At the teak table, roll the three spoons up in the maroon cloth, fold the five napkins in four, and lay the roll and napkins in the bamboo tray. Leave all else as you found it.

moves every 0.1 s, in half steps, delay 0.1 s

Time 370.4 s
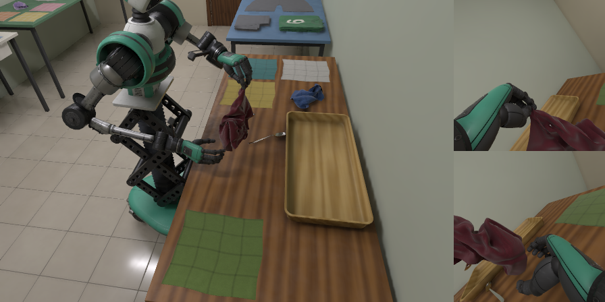C542 R484698481585526547548500413064t515507624i521587626m504586626r488587622l473590609e352665496 L509639497540583462440555558000t515441617i525441626m504447625r488451621l473449610e485658601

hold
hold
hold
hold
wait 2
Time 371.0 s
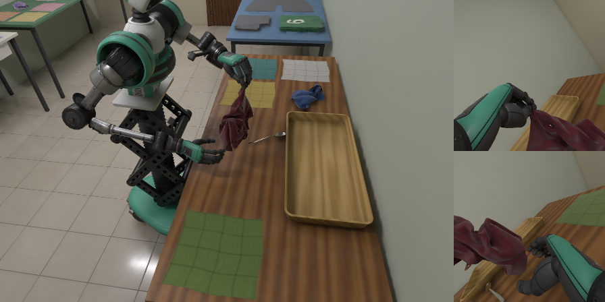C542 R484698481585526547548500412064t515507624i521587626m504586626r488587622l473590609e352665496 L509639497540583462440555558000t515441617i525441626m504447625r488451621l473449610e485658601

hold
hold
hold
hold
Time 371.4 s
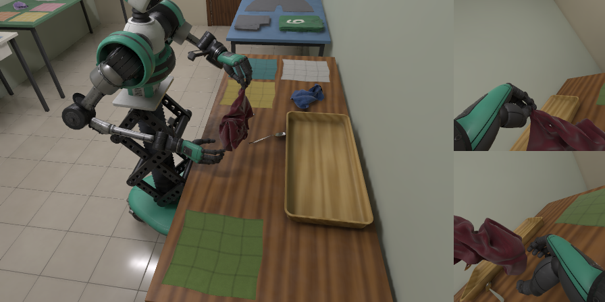C542 R484698481585526547548500412064t515507624i521587626m504586626r488587622l473590609e352665496 L509639497540583462440555558000t515441617i525441626m504447625r488451621l473449610e485658601

hold
hold
hold
hold
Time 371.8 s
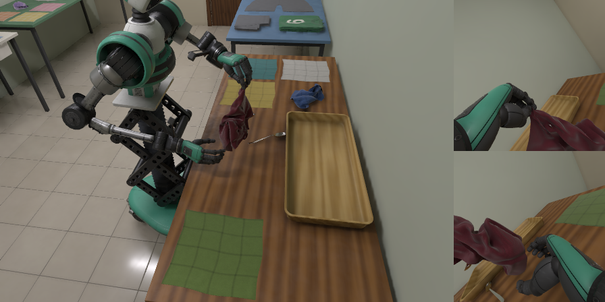C542 R484698481585526547548500412064t515507624i521587626m504586626r488587622l473590609e352665496 L509639497540583462440555558000t515441617i525441626m504447625r488451621l473449610e485658601

hold
Rl500499500
R501500502
R504502503t500501500r500499500
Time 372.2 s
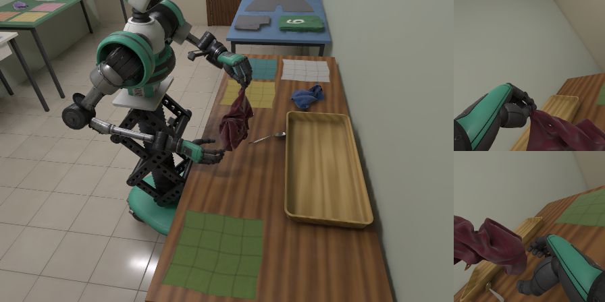C542 R484698481585526547548500412064t515507624i521587626m504586626r488587622l473589609e352665496 L509639497540583462440555558000t515441617i525441626m504447625r488451621l473449610e485658601

R507504505i500499500m500499500
R510506506l500499500
R512508510t500505500
R515510510t500501500i500499500m500499500r500499500
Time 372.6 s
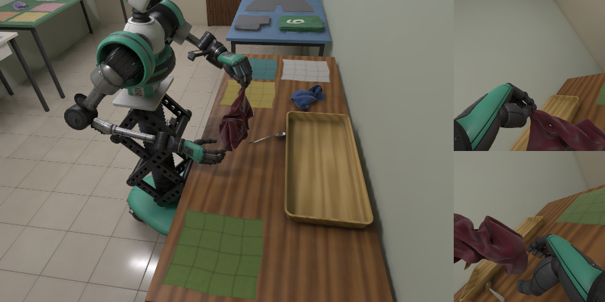C542 R485699482585526547548500412063t515508624i521586626m504586626r488586622l473588609e353667497 L509639497540583462440555558000t515441617i525441626m504447625r488451621l473449610e485658601

R515510510
R516510510t500499500i500499500m500499500r500499500
R516508510
R517508511t500501500i500498500m500498500r500498500l500498500
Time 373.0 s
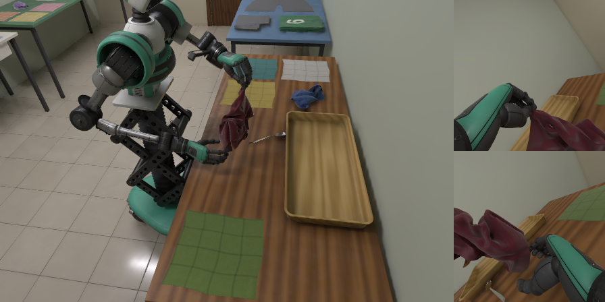C542 R488701484585526547548500412060t515509624i521585626m504585626r488586622l473587609e356670500 L509639497540583462440555558000t515441617i525441626m504447625r488451621l473449610e485658601

R517506511t500504500m500499500
R517506511t500502500m500498500
R520504512t500504500i500499500r500499500l499499500
R523504513t500508499i499495499m500496499r500498500l499498500
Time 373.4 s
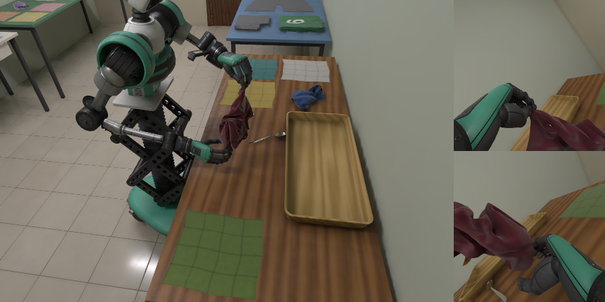C542 R492702486585526547548500412056t515512624i521583626m504583626r488584622l473585609e359673504 L509639497540583462440555558000t515441616i525441626m504447625r488451621l473449610e485658601

R524504512t500501500i500499500m500499500
R524504512t500505500i500497500m500497500r500498500l500498500
R523502513t500497500i500500501m500499500
R520502512t500499500i500498500m500498500r500498500l500499500
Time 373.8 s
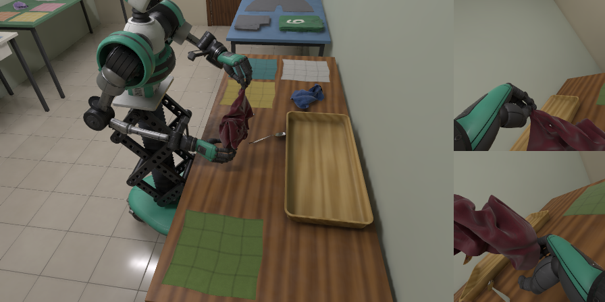C542 R497703489585526546548500412049t515516624i521581625m504581625r488582622l472583609e364676509 L509639497540583462440555558000t515441616i525441626m504447625r488451621l473449610e485658601

R514502509
R509502504
hold
hold
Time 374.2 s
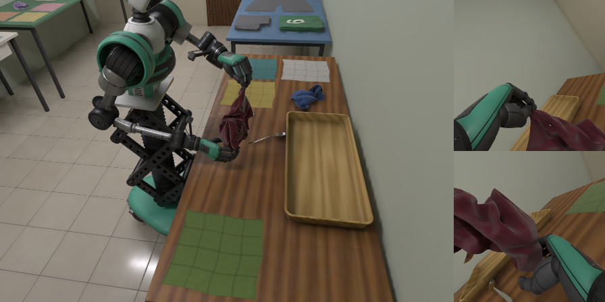C542 R499704490585526546548500412049t515515624i521579625m504579625r488580622l472582609e367678512 L509639497540583462440555558000t515441616i525441626m504447625r488451621l473449610e485658601

hold
hold
hold
hold
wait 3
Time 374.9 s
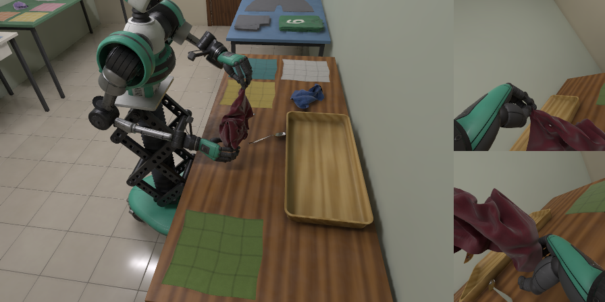C542 R499704490585526546548500412049t515515624i521579625m504579625r488580622l472582609e367678512 L509639497540583462440555558000t515441616i525441626m504447625r488451621l473449610e485658601

hold
hold
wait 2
Rt500502500i500499500m500499500r500495500l500495500e497500490
Rt500509499i500495499m500497499r500493500l500493500
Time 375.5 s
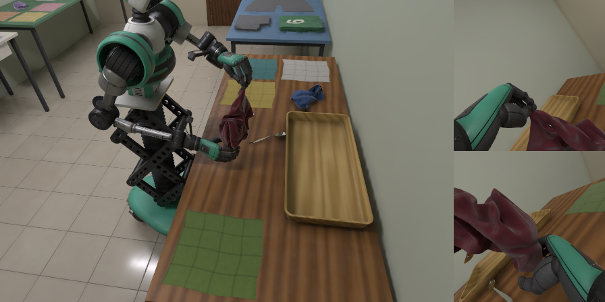C542 R499704490585526546548500412049t515515624i521579625m504579625r488580622l472582609e367678512 L509639497540583462440555558000t515441616i525441626m504447625r488451621l473449610e485658601

Rt500502500i500498500m500499500r500496500l500496500
Rt501510499i500494499m500497499r500496500l500496500
Rt500499501i500498501m500498501r499500500l500501500
Rt500501500i500499500m500499500r500497500l500497500
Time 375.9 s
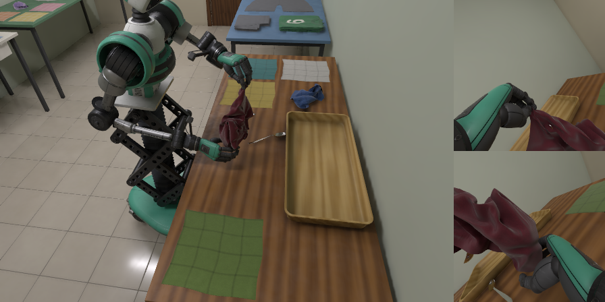C542 R499704490585526546548500412041t515520624i521576625m504577625r488575622l472577609e367678511 L509639497540583462440555558000t515441616i525441626m504447625r488451621l473449610e485658601

Rt500506499i500496500m500498500r500497500l500497500
Rt500501500i500498500m500496500r500499500l500498500
Rt500506500i500496500m500498500r500497500l500497500
Rt501513497i500492498m500496499r500496500l500496500
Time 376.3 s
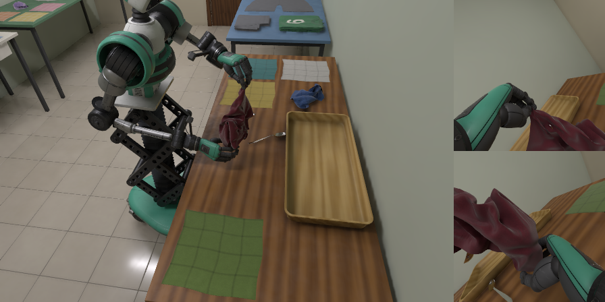C542 R499704490585526546548500412033t515525623i521571625m504574625r488572622l472574609e367678511 L509639497540583462440555558000t515441616i525441626m504447625r488451621l473449610e485658601

Rt502521494i500488497m500494498
Rt502520494i500488498m500493499r500496500l500496500
Rt501514495i499491498m500494499r500497500l500497500
Rt500508498i499494499m500495500r500496500l500496500
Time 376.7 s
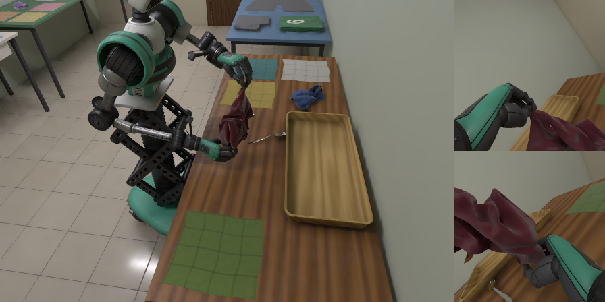C542 R499704490585526546548500412007t517542619i521560623m504568624r488567622l472570609e367678511 L509639497540583462440555558000t515441616i525441626m504447625r488451621l473449610e485658601

Rt500505499i500495499m500495500r500495500l500495500
Ri500494499m500496500
Rt501507497i500492497m500496499r500496500l500496500
Rt500507498i500492498m500496500r500496500l500496500
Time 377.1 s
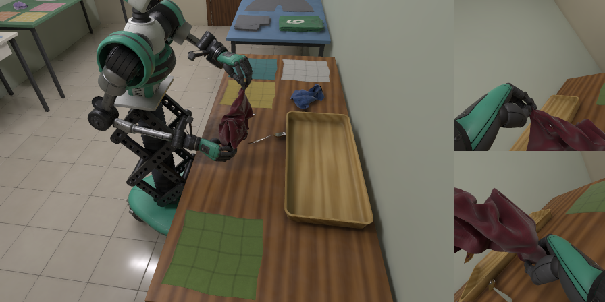C542 R499704490585526546548500412000t517547619i521559624m504562624r488562622l472564609e367678511 L509639497540583462440555558000t515441616i525441626m504447625r488451621l473449610e485658601

Rt501510496i500490497m500496499
Rt501513494i499488496m500496499
Rt501514494i499487496m500496499r500497500l500497500
Rt501514493i499486495
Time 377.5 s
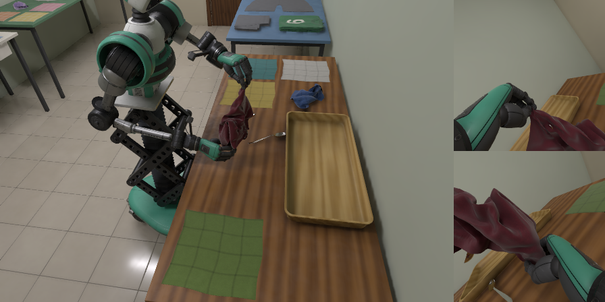C542 R499704490585526546548500412000t517547619i521558624m504557623r488558622l473560609e367678511 L509639497540583462440555558000t515441616i525441626m504447625r488451621l473449610e485658601

Rt502515493i500485495m500497500
Rt502516492i499484494m500497499r500498500l500498500
Rr500498500l500498500
Ri499483494m500497499r500498500l500498500
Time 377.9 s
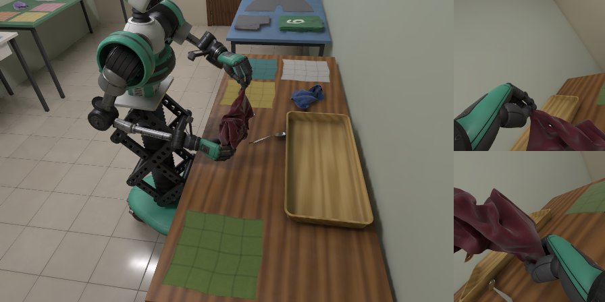C542 R499704490585526546548500412000t517548620i521558625m504555623r488555622l472557609e367678511 L509639497540583462440555558000t515441616i525441626m504447625r488451621l473449610e485658601

Rt502517492r500498500l500498500
hold
Rt502518491i498483493m501496499r500498500l500498500
hold
Ri498482493
hold
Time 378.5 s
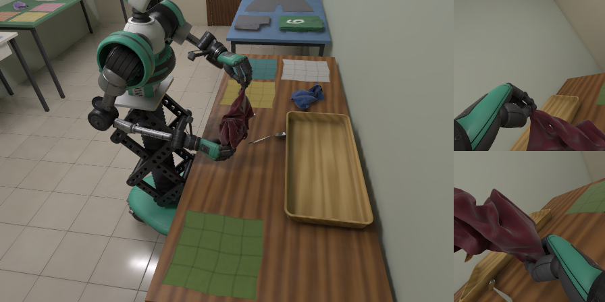C542 R499704490585526546548500412000t517549620i521558626m505554623r488552622l473554609e367678511 L509639497540583462440555558000t515441616i525441626m504447624r488451621l473449610e485658601

hold
Rt501519490m500496498r500499500
Ri497482492l500499500
hold
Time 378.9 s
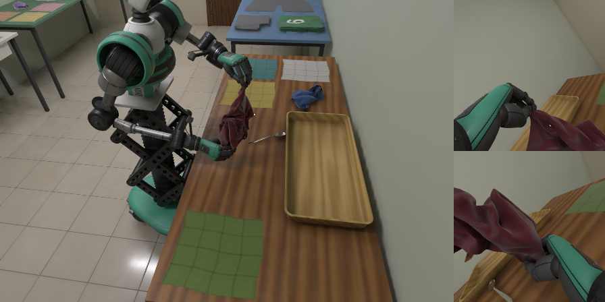C542 R499704490585526546548500412000t517548620i523558626m505554623r488552622l473554609e367678511 L509639497540583462440555558000t515441616i525441626m504447624r488451621l473449610e485658601

Ri498481492
hold
hold
hold
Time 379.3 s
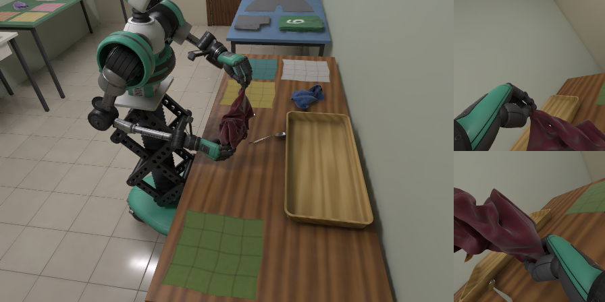C542 R499704490585526546548500412000t518549620i524557626m505554623r488551622l473553609e367678511 L509639497540583462440555558000t515441616i525441626m504447624r488451621l473449610e485658601

hold
hold
hold
hold
hold
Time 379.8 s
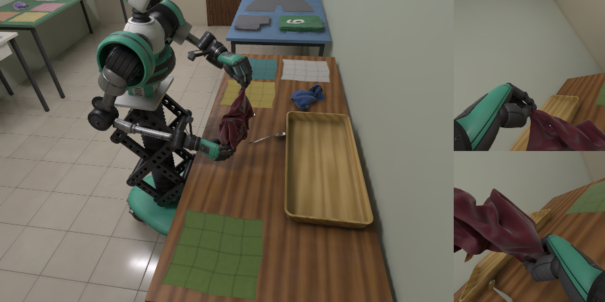C542 R499704490585526546548500412000t518549620i525557626m505554623r488551622l473553609e367678511 L509639497540583462440555558000t515441616i525441626m504447624r488451621l473449610e485658601

hold
hold
hold
hold
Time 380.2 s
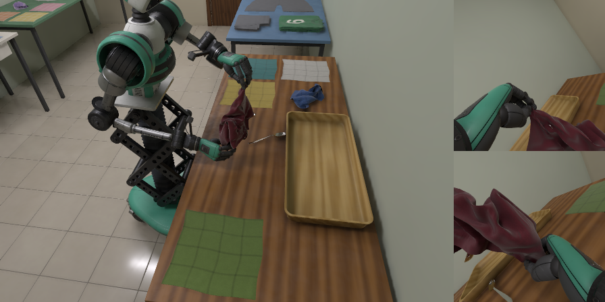C542 R499704490585526546548500412000t518549620i525557626m505554623r488551622l473553609e367678511 L509639497540583462440555558000t515441616i525441626m504447624r488451621l473449610e485658601

hold
hold
hold
hold
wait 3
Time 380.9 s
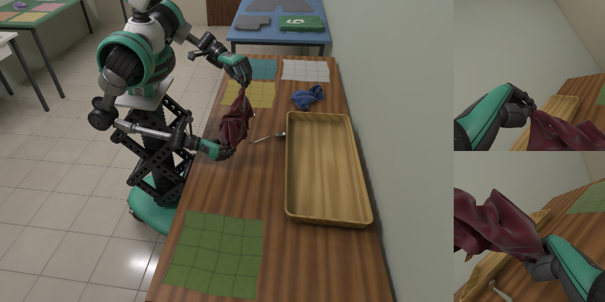C542 R499704490585526546548500412000t518549620i525557626m505554623r488551622l473553609e367678511 L509639497540583462440555558000t515441616i525441626m504447624r488451621l473449610e485658601

hold
hold
hold
hold
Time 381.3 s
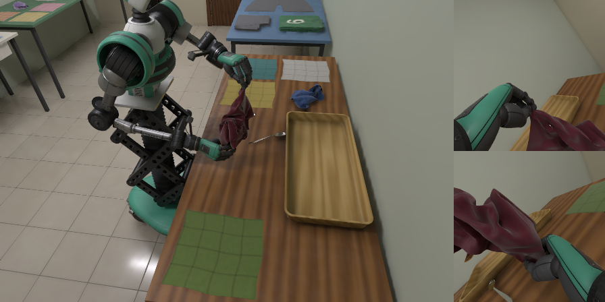C542 R499704490585526546548500412000t518549620i525557626m505554623r488551622l473553609e367678511 L509639497540583462440555558000t515441616i525441626m504447624r488451621l473449610e485658601

hold
hold
hold
hold
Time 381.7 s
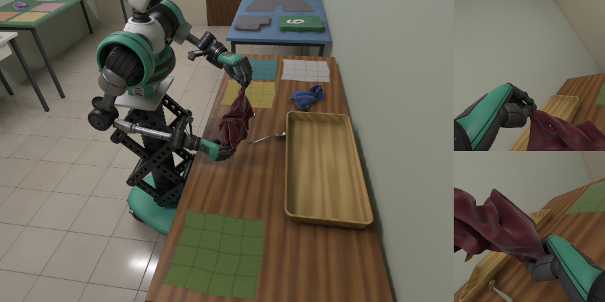C542 R499704490585526546548500412000t518549620i525557626m505554623r488551622l473553609e367678511 L509639497540583462440555558000t515441616i525441626m504447624r488451621l473449610e485658601

hold
hold
hold
hold
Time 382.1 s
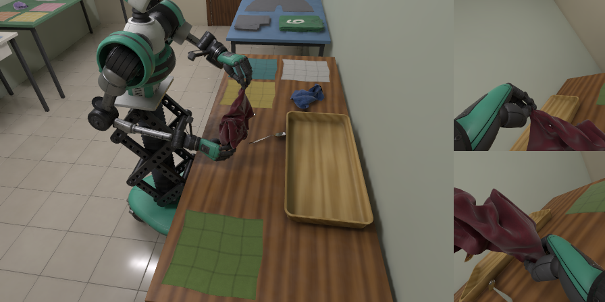C542 R499704490585526546548500412000t518549620i525557626m505554623r488551622l473553609e367678511 L509639497540583462440555558000t515441616i525441626m504447624r488451621l473449610e485658601

hold
hold
hold
hold
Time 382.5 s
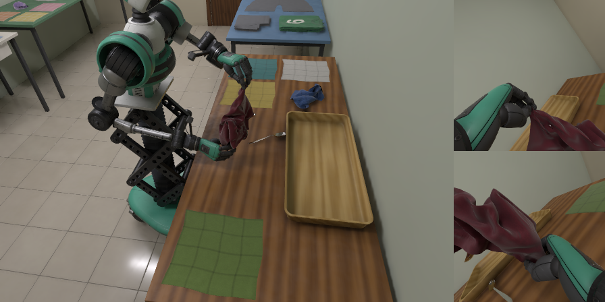C542 R499704490585526546548500412000t518549620i525557626m505554623r488551622l473553609e367678511 L509639497540583462440555558000t515441616i525441626m504447624r488451621l473449610e485658601

hold
hold
hold
hold
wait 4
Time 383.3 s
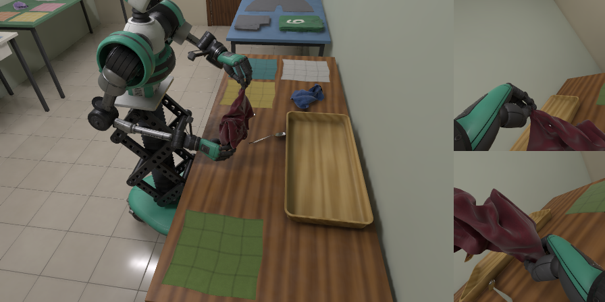C542 R499704490585526546548500412000t518549620i525557626m505554623r488551622l473553609e367678511 L509639497540583462440555558000t515441616i525441626m504447624r488451621l473449610e485658601

hold
hold
hold
hold
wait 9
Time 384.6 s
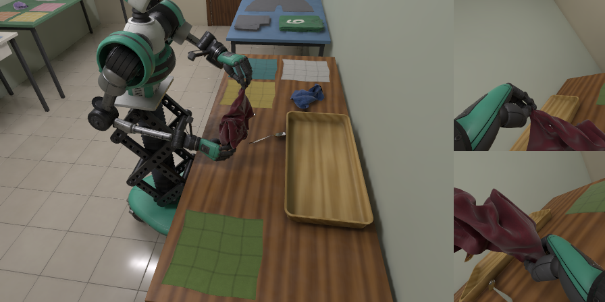C542 R499704490585526546548500412000t518549620i525557626m505554623r488551622l473553609e367678511 L509639497540583462440555558000t515441616i525441626m504447624r488451621l473449610e485658601

hold
hold
hold
hold
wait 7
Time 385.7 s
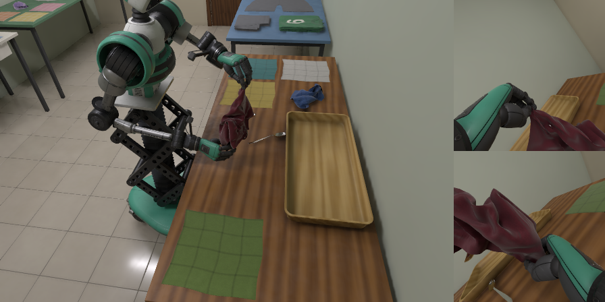C542 R499704490585526546548500412000t518549620i525557626m505554623r488551622l473553609e367678511 L509639497540583462440555558000t515441616i525441626m504447624r488451621l473449610e485658601

hold
hold
hold
hold
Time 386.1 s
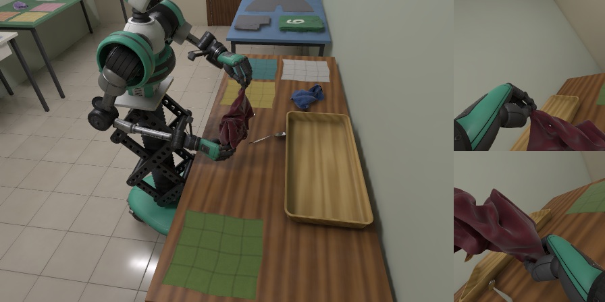C542 R499704490585526546548500412000t518549620i525557626m505554623r488551622l473553609e367678511 L509639497540583462440555558000t515441616i525441626m504447624r488451621l473449610e485658601

hold
hold
hold
hold
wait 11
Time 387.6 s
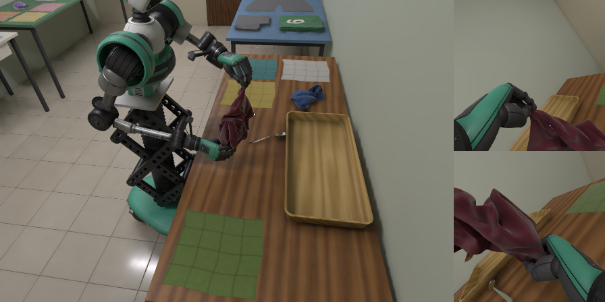C542 R499704490585526546548500412000t518549620i525557626m505554623r488551622l473553609e367678511 L509639497540583462440555558000t515441616i525441626m504447624r488451621l473449610e485658601

hold
hold
hold
hold
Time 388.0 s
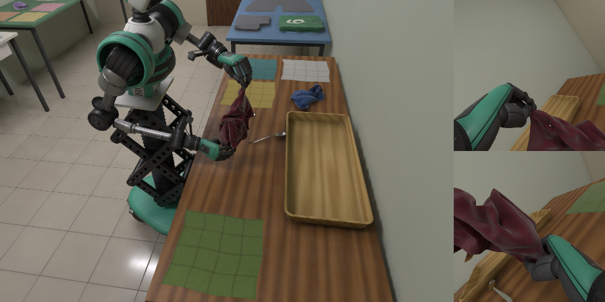C542 R499704490585526546548500412000t518549620i525557626m505554623r488551622l473553609e367678511 L509639497540583462440555558000t515441616i525441626m504447624r488451621l473449610e485658601

hold
hold
hold
hold
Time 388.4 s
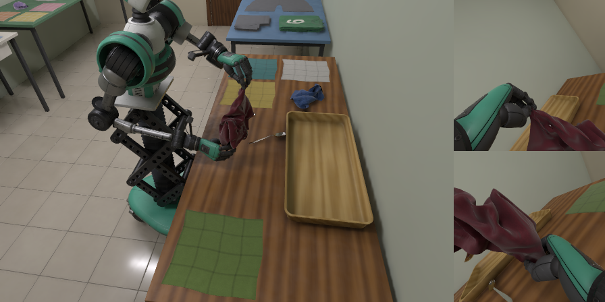C542 R499704490585526546548500412000t518549620i525557626m505554623r488551622l473553609e367678511 L509639497540583462440555558000t515441616i525441626m504447624r488451621l473449610e485658601

hold
hold
hold
hold
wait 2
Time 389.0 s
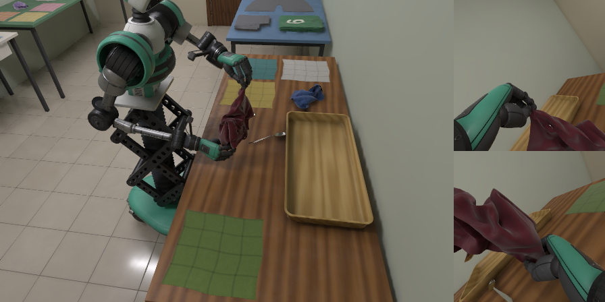C542 R499704490585526546548500412000t518549620i525557626m505554623r488551622l473553609e367678511 L509639497540583462440555558000t515441616i525442626m504447624r488451621l473449610e485658601

hold
hold
hold
hold
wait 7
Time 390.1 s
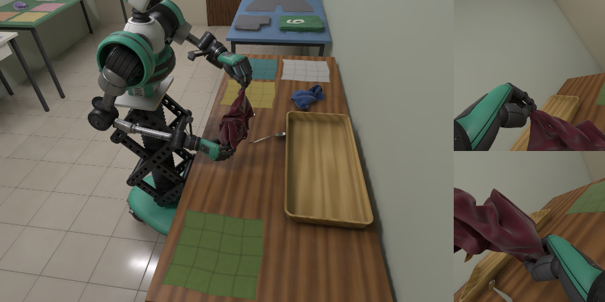C542 R499704490585526546548500412000t518549620i525557626m505554623r488551622l473553609e367678511 L509639497540583462440555558000t515441616i525442626m504447624r488451621l473449610e485658601

R499498498 L499500503
R500498496497498504500t502523486i495479490m500494497 L501502506
R500496491493498508500t502525485i495478490 L501506511500498500500
R498496488489498510500e507502517 L501508515500496500500
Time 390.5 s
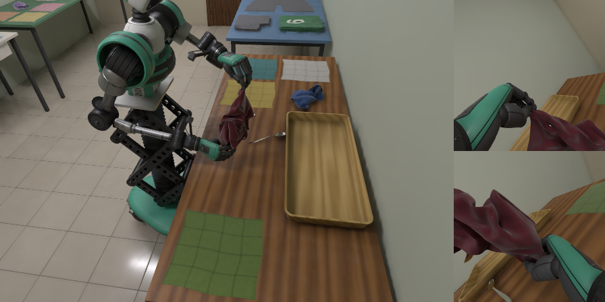C542 R499704490584528547549499413000t517549620i523557626m504553623r488551622l473553609e367678511 L510639497540583462440555558000t515441616i525442626m504447624r488451621l473449610e485658602

R498496483486500512500e506502512 L499512519500496500500
R496496479482498514500m501494497e505502506 L500516522501494502500
R497492477482498516500e507502505 L500518525501494502500
R496494475480498517500e507504496 L500520527501494502500
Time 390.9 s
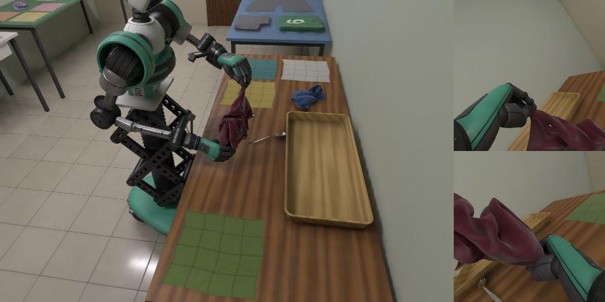C542 R499703486580540544550495414000t515550620i521558626m504554623r488551622l473553609e368678514 L510642501541584464438555556000t515441616i525442626m504447624r488451621l473449610e484660605

R498492474478498518500m500493497e505506488 L501522529501494502500
R498492474476496519500i498476490e506508481 L502524530501492502500
R497492472473496518500e504506473 L502524530503492501500
R497492472473496517500t504525485r500499500l500499500e501506463 L500526530503492501500
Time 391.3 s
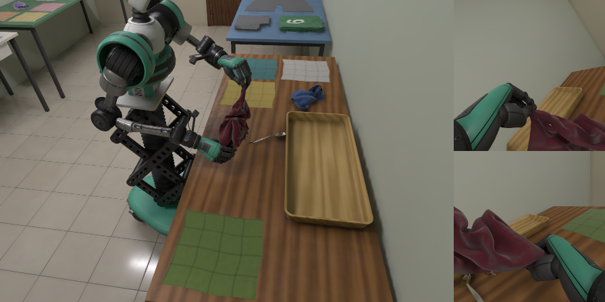C542 R498702481573556538553488416000t516550620i523558626m504554624r488551622l473553609e370679512 L510647507542584466435554553000t515441616i525442626m504447624r488451621l473449610e482663610

R498494474473496517500e497504456 L500524530501490502500
R499494476473496514500m501492496e497502452 L499528528501490502500
R498492479474494511500e495498451 L500526525501492502500
R497494481476494510500r500499500e497496459 L499528523503492501500
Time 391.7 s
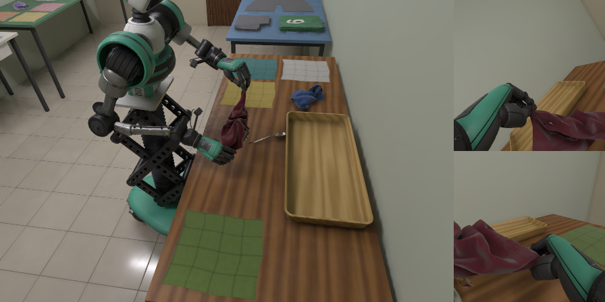C542 R497702475566570528557478421000t515553619i525556626m504554624r488550622l473552609e369680503 L510652513543585469431553549000t515441616i525442626m504447624r488451621l473449610e479665615

R498492483474492507500e495496464 L499528523501490502500
R499490485473488505500t505520487e493494465 L498532522500490500500
R496488484472486503500e490490455 L496540522501490502500
R496482484471482501500e488484447 L496544522503488501500
